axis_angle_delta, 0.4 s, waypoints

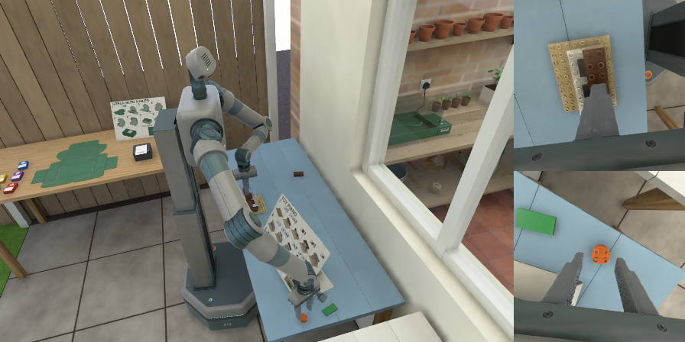R 401 -641 58, 0 0 -100, -85 -52 0, 49. L 206 81 115, 0 0 -100, -99 -17 0, 0. Base. Camera 238 -1368 1358, 2 80 -60, 99 -8 -7

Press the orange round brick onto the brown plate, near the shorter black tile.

right position: 0.0 0.0 0.0
left position: 0.0 0.0 -2.0; rotation: 0.77 0.61 0.17 0.1
base: 0.0 0.0 0.0
